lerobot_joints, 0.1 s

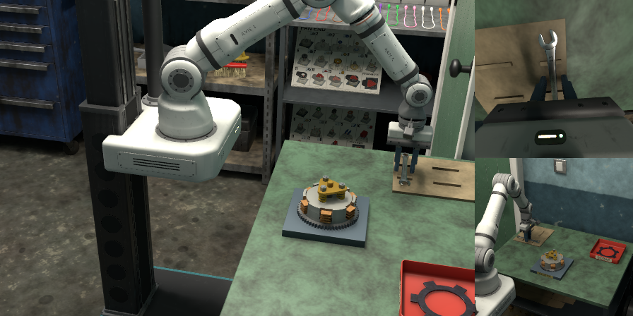R joints -10 49 92 0 39 -80, 641 100 24, -1 0 -100, -100 1 1, 30. Torso joints 509. Base. Camera 555 -1464 890, -20 85 -49, 97 24 1
{"j1.pos": -9.8, "j2.pos": 49.3, "j3.pos": 91.6, "j4.pos": -0.3, "j5.pos": 39.4, "j6.pos": -79.6, "grip.pos": 27, "t1.pos": 508.6, "forward.pos": 0.0, "left.pos": 0.0, "turn_left.pos": 0.0}

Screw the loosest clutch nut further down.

{"j1.pos": -9.8, "j2.pos": 48.4, "j3.pos": 91.7, "j4.pos": -0.3, "j5.pos": 40.2, "j6.pos": -80.1, "grip.pos": 25, "t1.pos": 508.7, "forward.pos": -0.2, "left.pos": 0.0, "turn_left.pos": 0.0}
